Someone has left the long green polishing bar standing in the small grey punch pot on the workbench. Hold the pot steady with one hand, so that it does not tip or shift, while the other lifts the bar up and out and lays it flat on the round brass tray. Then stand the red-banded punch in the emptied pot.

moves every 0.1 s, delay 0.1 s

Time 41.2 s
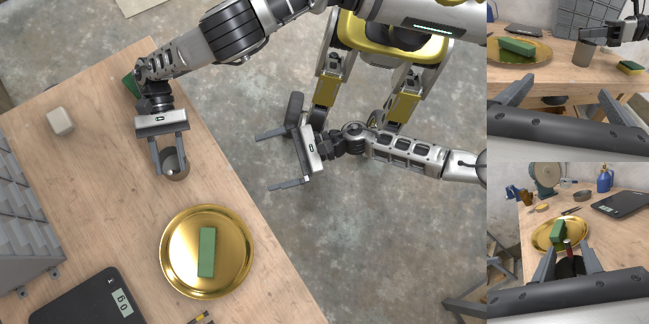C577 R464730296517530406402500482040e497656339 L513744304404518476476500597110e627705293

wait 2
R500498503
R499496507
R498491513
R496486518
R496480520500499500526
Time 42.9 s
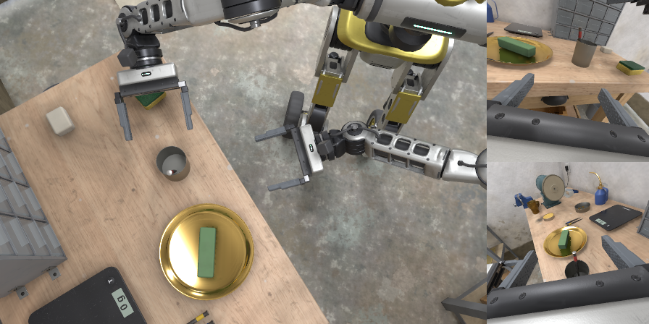C577 R461705311517531406402500482110e503641347 L513744304404518476476500597110e627705293

hold
hold
hold
hold
hold
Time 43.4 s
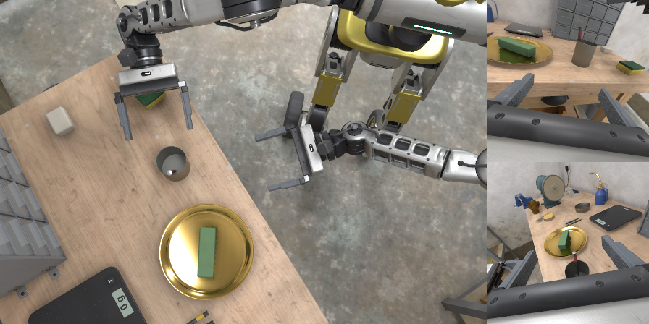C577 R461705311518531406402500482110e503641347 L513744304404518476476500597110e627705293

hold
hold
hold
hold
hold
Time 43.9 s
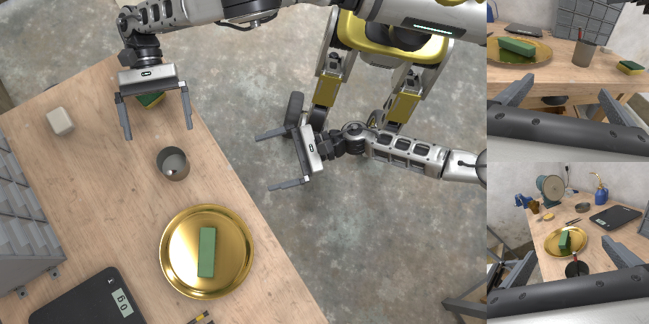C577 R461705310518531406402500482110e503641347 L513744304404518476476500597110e627705293

done
